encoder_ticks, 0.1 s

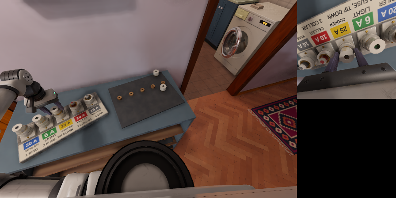R joints -94 94 95 84 86 85 164, 597 461 888, 0 0 -100, -45 89 0, 48. Torso joints 638. Base. Camera 244 -5 1421, 60 -4 -80, -6 -100 0
980,3114,3131,3000,3022,3019,3910,48,638,0,0,2048

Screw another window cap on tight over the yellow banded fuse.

980,3120,3137,3000,3015,3013,3644,54,638,0,0,2048
